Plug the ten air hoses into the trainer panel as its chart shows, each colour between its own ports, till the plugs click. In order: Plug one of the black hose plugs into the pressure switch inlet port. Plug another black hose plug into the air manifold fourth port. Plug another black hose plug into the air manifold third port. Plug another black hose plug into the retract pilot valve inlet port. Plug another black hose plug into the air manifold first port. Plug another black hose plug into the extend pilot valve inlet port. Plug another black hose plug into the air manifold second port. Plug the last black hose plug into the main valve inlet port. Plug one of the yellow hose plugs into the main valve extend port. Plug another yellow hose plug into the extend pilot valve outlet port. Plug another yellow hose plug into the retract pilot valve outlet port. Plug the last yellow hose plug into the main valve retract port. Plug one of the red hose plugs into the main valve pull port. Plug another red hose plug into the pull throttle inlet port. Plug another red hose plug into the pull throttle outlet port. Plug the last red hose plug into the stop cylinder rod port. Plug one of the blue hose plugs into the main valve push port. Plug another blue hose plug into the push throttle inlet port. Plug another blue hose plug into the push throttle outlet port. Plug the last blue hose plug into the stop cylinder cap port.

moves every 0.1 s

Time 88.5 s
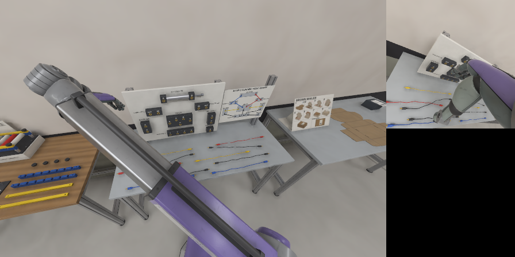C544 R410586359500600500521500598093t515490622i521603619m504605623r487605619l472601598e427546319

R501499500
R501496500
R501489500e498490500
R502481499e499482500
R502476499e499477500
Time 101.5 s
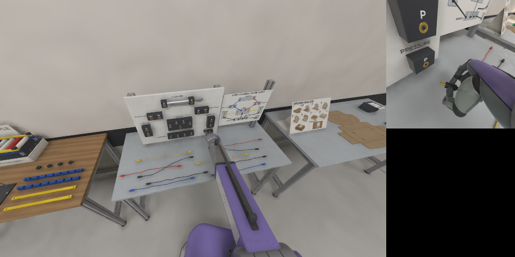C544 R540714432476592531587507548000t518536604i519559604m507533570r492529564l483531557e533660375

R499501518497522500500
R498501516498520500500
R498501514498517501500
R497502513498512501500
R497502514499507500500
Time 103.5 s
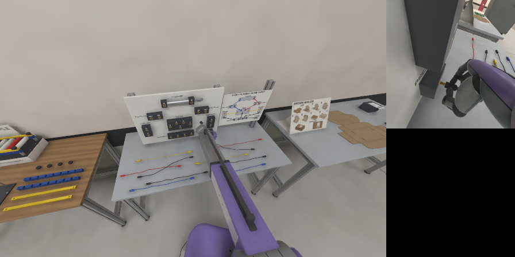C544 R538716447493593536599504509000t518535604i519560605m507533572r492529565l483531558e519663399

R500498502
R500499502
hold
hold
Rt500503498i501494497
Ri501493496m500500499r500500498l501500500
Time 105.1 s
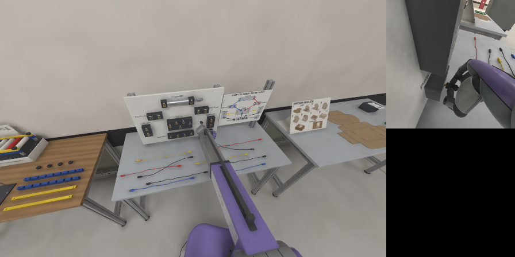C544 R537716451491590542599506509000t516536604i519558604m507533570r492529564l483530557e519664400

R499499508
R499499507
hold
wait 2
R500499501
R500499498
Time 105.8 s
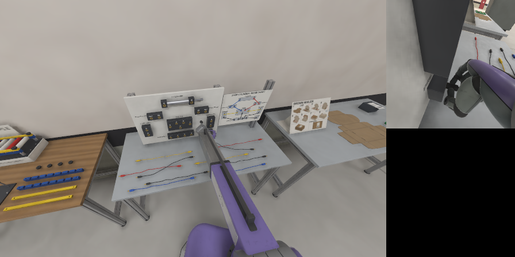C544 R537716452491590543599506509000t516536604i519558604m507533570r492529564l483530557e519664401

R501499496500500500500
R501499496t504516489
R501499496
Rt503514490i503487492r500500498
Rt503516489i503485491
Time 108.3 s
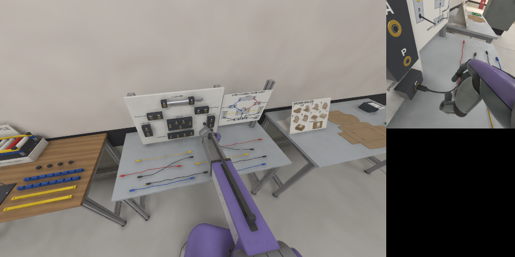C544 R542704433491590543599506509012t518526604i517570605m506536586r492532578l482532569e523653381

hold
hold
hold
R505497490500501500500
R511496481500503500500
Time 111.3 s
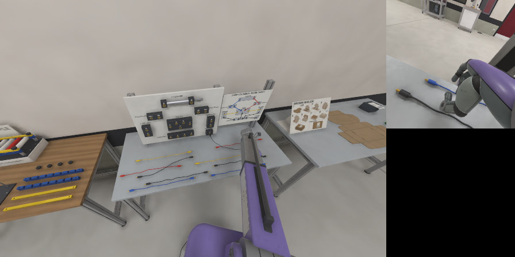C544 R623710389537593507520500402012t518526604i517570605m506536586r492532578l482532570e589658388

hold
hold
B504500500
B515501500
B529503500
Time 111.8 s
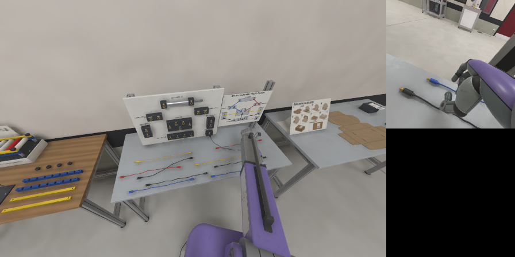C544 R623709391537593508520500402012t518526604i517570605m506536586r492532578l482532570e589658390

B538504500
B541504500
B534503500
B522502500
hold
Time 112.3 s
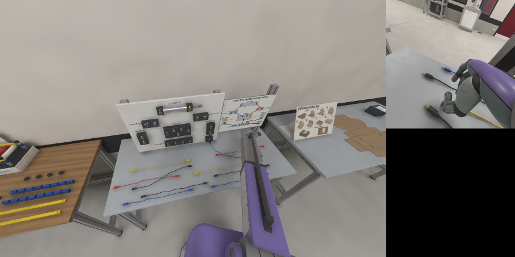C544 R624715390537593507520500402012t518526604i517570605m506536586r492532578l482532570e590662389

hold
hold
hold
R499500508
R497502515
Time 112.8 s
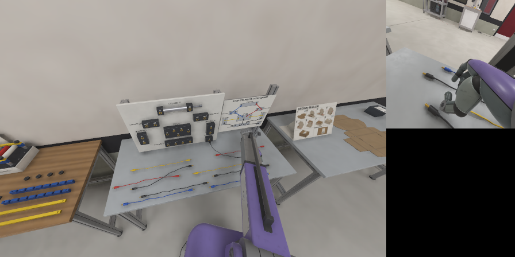C544 R624714393537593507520500402012t518526604i517570605m506536586r492532578l482532570e590663391

R496512523
R495524526
R496528522
R498526513
R500516504
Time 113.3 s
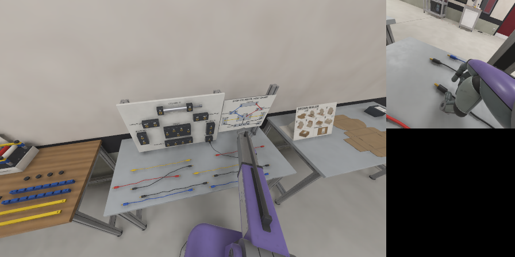C544 R622726402537593507520499402012t518526604i517570605m506536586r492532578l482532570e588672402

hold
R500499499
hold
hold
R507503499
R512507499
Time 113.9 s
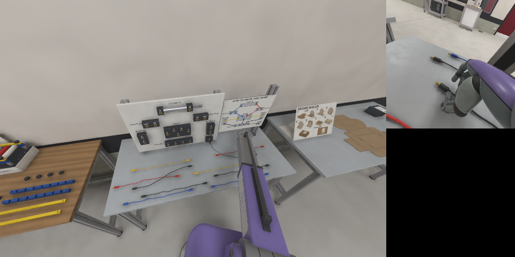C544 R623727403537593508520500402012t518526604i517570605m506536586r492532578l482532570e589674402

R512511499
R507513498
R503511498
R501508499
R500504500
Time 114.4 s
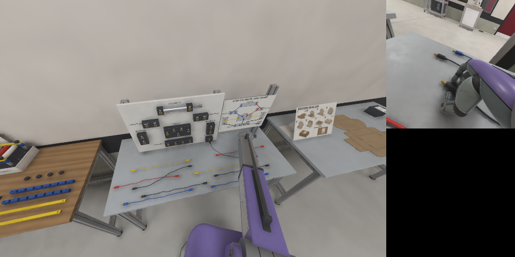C544 R626732402537593507520500402012t518526604i517570605m506536586r492532578l482532570e592679402

R500503500
Ri500500501
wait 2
Rt500503500i500498501
Rt500505500i500496501
Ri500496500
Ri500496500
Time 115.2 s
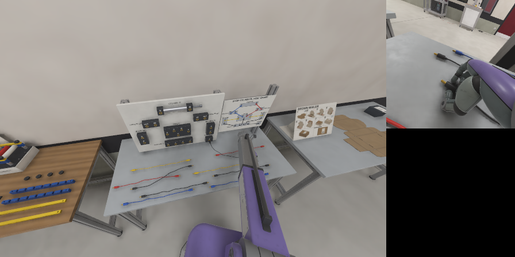C544 R626733403537593507520500402006t518530604i518566605m506536586r492532578l482532570e592679403

Ri500496500
Rt499501500i500496500
R500501499t499502500i500496500
Rt499503500i500496500
Rt500503500i501496499
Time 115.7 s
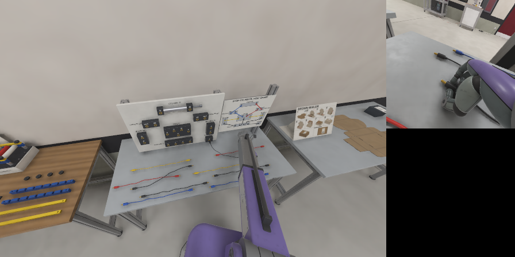C544 R626733402537593508520500402001t518533604i519561604m506536586r492532578l482532570e592679402

Rt500501500i500499500
Rt500502499i501497498m500499499r500499499l500500499
Rt500505498i501494497m500498496r500499496l501499497
Rt500507497i501492496l501499496
Rm500498496r500499496l502499496
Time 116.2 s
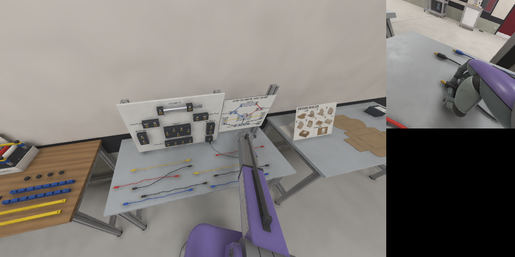C544 R626733402537593508520500402000t518535603i519559603m506535584r492531576l482531567e592679402

Rt500508497i502491496m500498496r500499496l502500496
Rm500498496r500499496l501500496
Ri502491495m500499496r500499496l501499496
Rm500499496r500499496l500499496
Rm501499496r500499496l501500496
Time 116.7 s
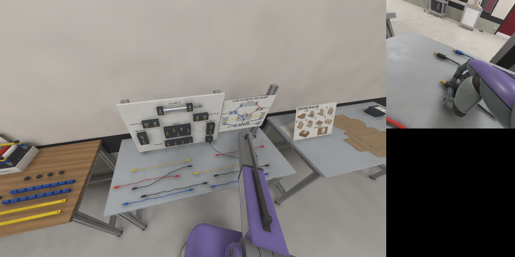C544 R626733402537593508520500402000t518536603i520559604m506533578r492529570l484530561e592679402

R500500499m501499496r500499496
R500494499m500499496r500499496l500501498
R499486499501499500500m500500496r500500496
R495476499502496500500t501506496i501492495l500500499
R489470498504492501500t501503498i500495497m500501498r500500497
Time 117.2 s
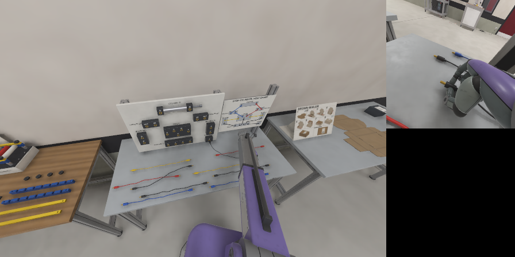C544 R625728402536593509522501403000t518536604i520559604m507532572r492529565l483531557e591675401

R475472497507487502500t501502498r500500498l500500501
R462476497508484503500m500501500
R452482497509482503500m500500501r499501499l500500502
R450487498509482503500t500503498l501500502
R449490498509482504500t500502498
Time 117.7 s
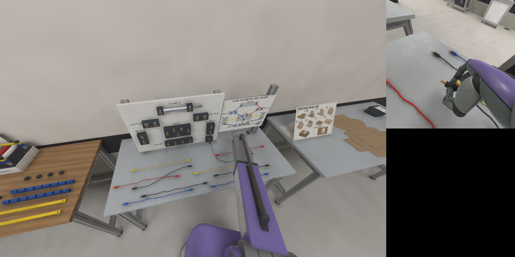C544 R607718402527591530546515413000t518536604i519559604m507532571r492529565l483531557e573662386

R450492498508482505500t500503498l501500501
R450493498507482506500t500504497i501493496m500500499r500500498l501500500
R450494498507482506500t500505497
R450494498507482507500t501506496i502492495
R450495499507482507500t501507496i502491495m500500499
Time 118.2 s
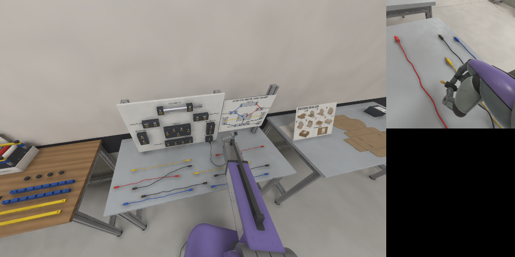C544 R581715403508588546568529433000t518536604i519559604m507532571r492529565l483531557e554657372

R450495499507482508500
R451495499506482508500
R451495499506482508500i501491495r500500498
R450496500505482509500
R450497500505482509500
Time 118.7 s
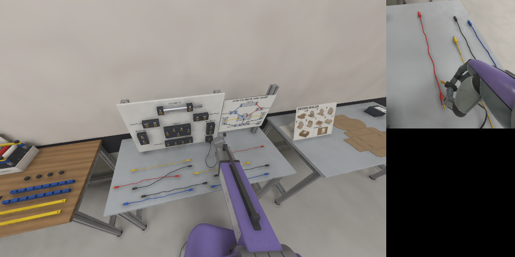C544 R555713403482583553580544459000t518536604i519559604m507532570r492529564l483531557e542654360

R451496501504482509500
R451496501503482510500
R451496502503481510500
R451497503503482510500
R451497504502482510500
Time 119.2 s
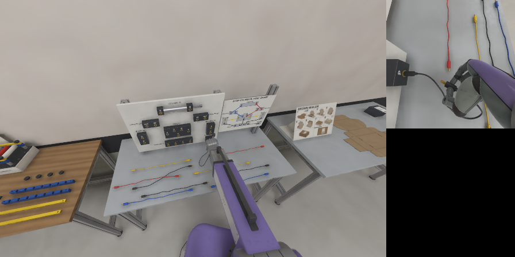C544 R530711404455575548581558487000t518536604i519559604m507532570r492529564l483531557e532652356

R450497504501482510500
R451497505500481510500
R451498507500481510500
R453498511499482510500
R460499516499484510500
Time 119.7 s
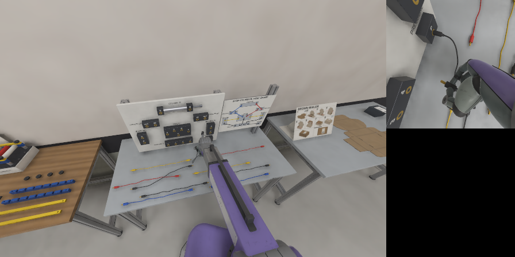C544 R504710406432566531571569510000t518536604i519559604m507532570r492529564l483531557e524652360

R470501520499486508500
R482502521499490506500
R491503519
R498501512500498502500
Rt500505497i501493497
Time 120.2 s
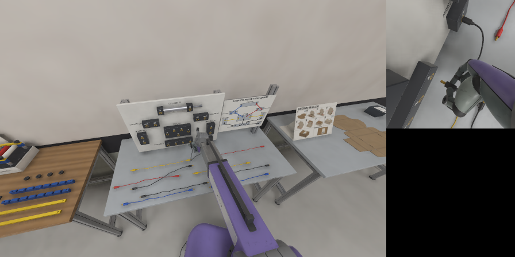C544 R495711415423560520563575519000t518536604i519559604m507532570r492529564l483531557e521654372

R501499500t500502498i501496498
Rm500500501
Rm500500502r499501499l500500502
Ri501495497
R501499500
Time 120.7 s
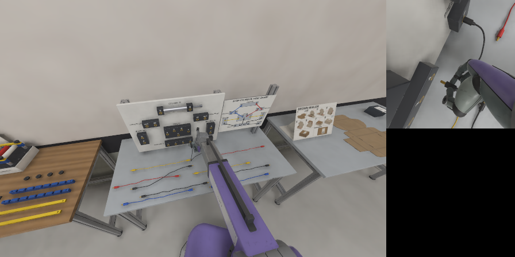C544 R495711415422560520563575519000t518536604i519560604m507532572r492529565l483531558e521655372

R500500505503501500500
R498501510505501500500
R498500510504501500500
R499499508
R500499505
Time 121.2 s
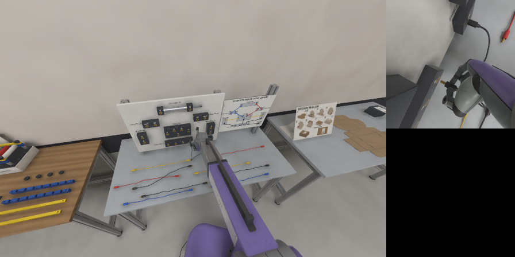C544 R494711419423559523563574522000t518536603i519560604m507532572r492529565l482531558e520656374

R500499504
R500499503
R500499502
R500499502
R500499502
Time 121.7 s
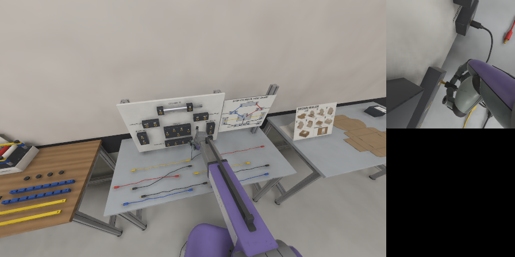C544 R494711421423559523563574522000t518536603i519560604m507532572r492529565l482531558e520656375

hold
hold
Rt501503498i501494497
R500499500t501504498i501493496m500500499l501500500
Ri501492496r500500498
Rt501509495i502488493r500500499
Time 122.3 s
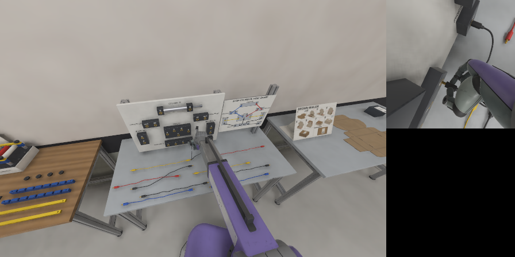C544 R493711421423559523563574522000t518536603i519559604m507532571r492529565l482531557e520656376

R500499501t502514492i503484490
R500499502r500500499
R499498503t502515491m500500499r500500498
R499498504i503485490l501500500
R498498505
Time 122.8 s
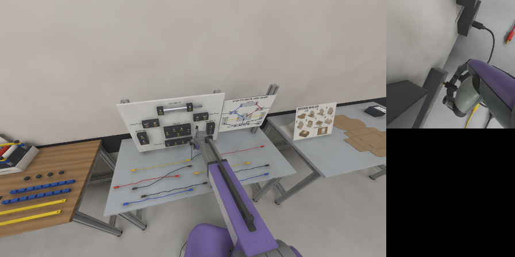C544 R493711422423559523563574521000t518536604i519558604m507532570r492529564l483531557e519656377

R498498505
R498498506
R498498507
R498498508
R498499506
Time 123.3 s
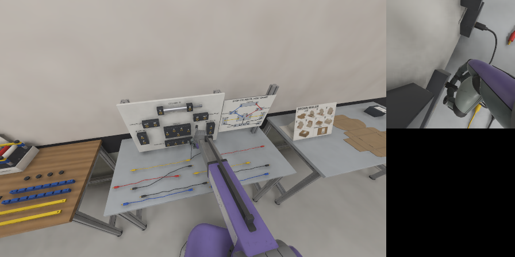C543 R492707424423559523563574521000t517537603i519558604m507532570r492529564l483531557e518651379

R498498505
hold
hold
R499499501
R500499498
R501499497
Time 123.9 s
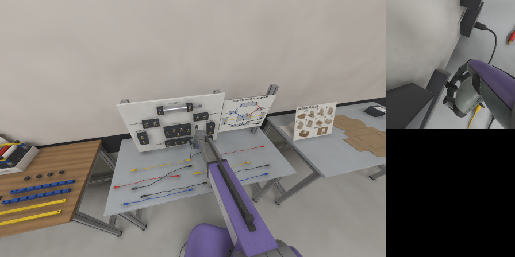C543 R492707423423559524563574521000t517536604i519558604m507532570r492529564l483531557e518651378

R501499496
hold
Rt501514492i503486491
Rt501515490i504485489
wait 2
R501498498t500508495i502492495r500500499
R501498499t500500501i500500501r500501500l501500500
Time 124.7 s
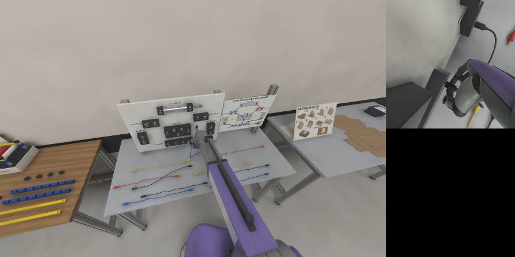C544 R493711423423559523563574522000t518536604i519559604m507532570r492529564l483531557e519656378

R501498500t500499500i500501500r499500500l499500500
R501499500t500499500r499500500l499500500
Rt500499499i500500499r500500499l500500501
R500499500t500499499r501500500l501500500
R501498500t500495500i499504501m500500501l501500501
R502497499t499492499i498509501m500501508r499500507l500500506
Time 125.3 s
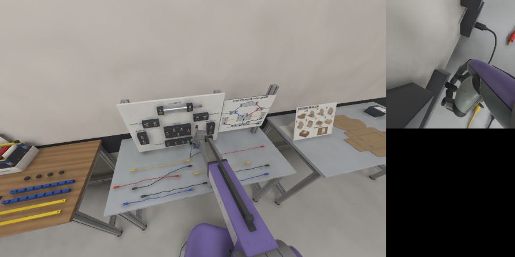C544 R493711424423559523563574522001t518532604i518563605m507532571r493529565l482530557e519656378

R505496497t499491501i498510501m500502509r499501506l500500505
R508494494t499496500i499505500m499502509r499500505l500501509
R513490490t500499500i500501500m499503508r500501503l500501505
R518486485m500501503r500501503
R521484476m500501503r500501503l500501502
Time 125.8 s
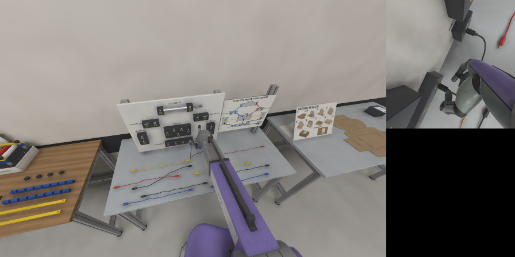C544 R499707419423559523563574522012t517526604i517570605m507535583r492531573l482531566e523653375

R522485468m500501503r499501503l500501502
R519489465r499501503l500501502
R515492469m500501503l500501502
R508496480r500500502l501501502
hold
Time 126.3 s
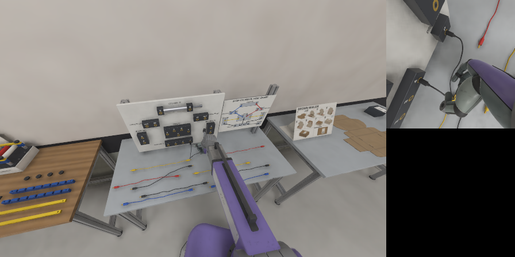C544 R506703406423559524563574522012t517526604i517570605m507536586r491532577l482533568e530648361

hold
R501499500l500500501
hold
Rl500500501
Rl500500501
R502499499
Rl500500501
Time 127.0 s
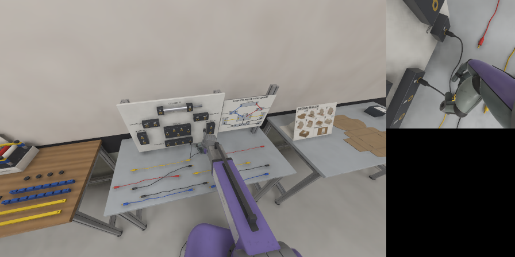C544 R506703406423559523563574522012t517526604i517570605m507536586r491531578l482532570e530648361

hold
hold
R497498488501496497500
R491497478502491495500
R477498470503486493500
R465501469504483492500
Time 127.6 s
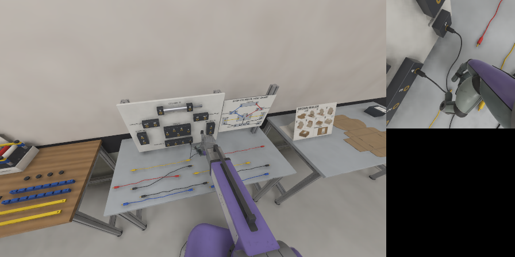C544 R502703399424563517565570530012t517526604i517570605m507536586r491531578l482532570e527647355

R456502469505481491500
R454503470505481491500
R453503471506481492500
R453503472506481493500
R453503472507481493500
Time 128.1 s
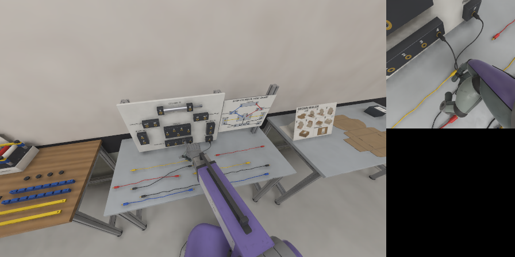C544 R480705384432573500561556556012t517526604i517570605m507536586r491531578l482532570e508648343

R452503472507481493500
R452504472508481494500
R452504472508481495500
R453504472508481496500
R453504472508481496500
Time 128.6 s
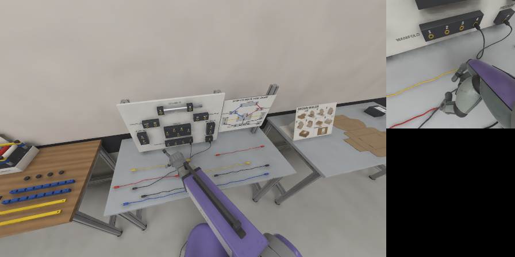C544 R456708371442581490544541580012t517526604i517570605m507536586r491531578l482532570e490651331

R452504473509481496500
R452505473509481497500
R453505472510481498500
R454506472510481498500
R453506472510482499500
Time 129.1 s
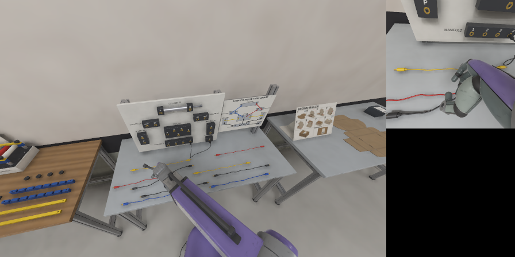C544 R433711357452586487518524595012t517526604i517570605m507536586r491531578l482532570e473655319

R453507472509482499500
R453509472510481500500
R454512473510481501500
R459517476509482502500
R467522481508484502500
